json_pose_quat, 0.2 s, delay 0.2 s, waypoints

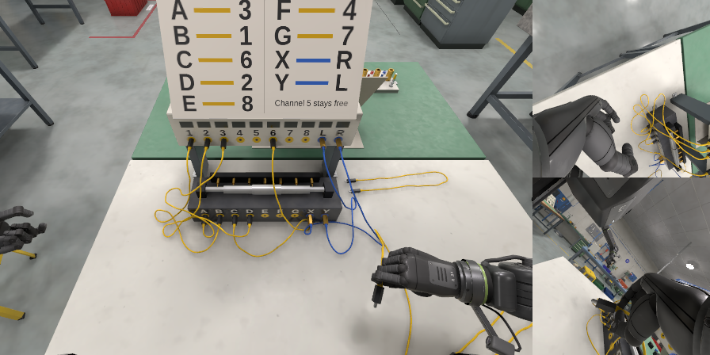R 248 -194 217, 21 56 -80, 13 80 59, 0, tips 13 30 90, 16 44 92, 5 38 53, -9 36 47, -18 35 43. L 357 442 239, 36 -92 -16, 0 -18 98, 23, tips 14 -15 91, 14 -64 92, 6 -37 62, -8 -34 55, -18 -33 50. Base. Head 0 53. Camera 126 1 677, 61 0 -80, 0 -100 0
{"right": {"position": [0.248, -0.194, 0.217], "rotation": [0.083, 0.096, 0.944, 0.305], "gripper": 0.000, "thumb": [0.013, 0.030, 0.090], "index": [0.016, 0.044, 0.092], "middle": [0.005, 0.038, 0.053], "ring": [-0.009, 0.036, 0.047], "little": [-0.018, 0.035, 0.043]}, "left": {"position": [0.357, 0.442, 0.239], "rotation": [0.631, 0.754, 0.115, 0.140], "gripper": 0.023, "thumb": [0.014, -0.015, 0.091], "index": [0.014, -0.064, 0.092], "middle": [0.006, -0.037, 0.062], "ring": [-0.008, -0.034, 0.055], "little": [-0.018, -0.033, 0.050]}, "base": [0.000, 0.000, 0.000], "head": [-0.002, 0.919]}

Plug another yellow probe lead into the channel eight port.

{"right": {"position": [0.240, -0.170, 0.226], "rotation": [0.118, -0.011, 0.936, 0.331], "thumb": [0.016, 0.038, 0.087], "index": [0.017, 0.037, 0.088], "middle": [0.005, 0.037, 0.053], "ring": [-0.008, 0.035, 0.047], "little": [-0.018, 0.034, 0.043]}, "left": {"rotation": [0.632, 0.754, 0.117, 0.135], "gripper": 0.024, "thumb": [0.013, -0.014, 0.091], "index": [0.014, -0.064, 0.091], "ring": [-0.009, -0.034, 0.054]}}
